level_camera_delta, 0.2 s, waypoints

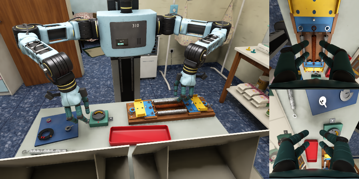R -211 435 458, 13 99 1, -4 -1 100, 26, tips 18 -21 130, 19 22 131, -19 23 131, -19 -21 131. L 218 466 618, -11 99 -1, 12 0 -99, 26, tips 19 21 131, 19 -21 131, -19 -22 131, -19 22 131. Base. Camera 535, -1 56 83, 100 1 0

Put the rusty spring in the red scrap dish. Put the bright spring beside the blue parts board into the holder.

R439503466499502507502t500500500i500500500m500500500r500500500 L481503498501500494496t500499499i500502499m500502499r500497499 B500500500
